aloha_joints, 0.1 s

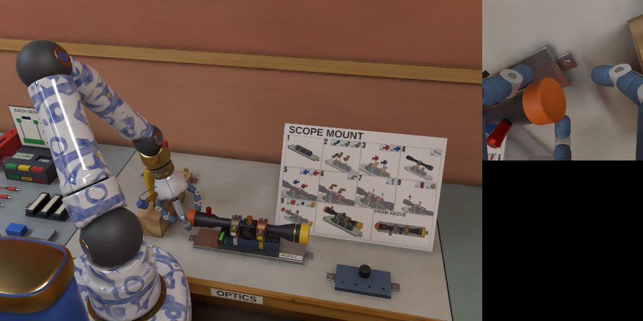R joints -53 36 -48 133 22 27 -39, 387 -11 77, 0 -29 -96, 88 46 -14, 64, tips 0 -40 146, 34 20 146, -35 20 147. Torso joints 577. Base. Camera -491 -384 915, 80 19 -57, 22 -98 -3
[-0.921, 0.628, -0.841, 2.313, 0.380, 0.463, -0.673, 0.45, 0.000, -0.040, 0.146, 0.034, 0.020, 0.146, -0.035, 0.020, 0.147, 0.577, 0.000, 0.000, 0.000]

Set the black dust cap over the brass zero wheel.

[-0.925, 0.598, -0.875, 2.322, 0.351, 0.478, -0.680, 0.45, 0.000, -0.040, 0.146, 0.034, 0.020, 0.146, -0.035, 0.020, 0.147, 0.577, 0.000, 0.000, 0.000]
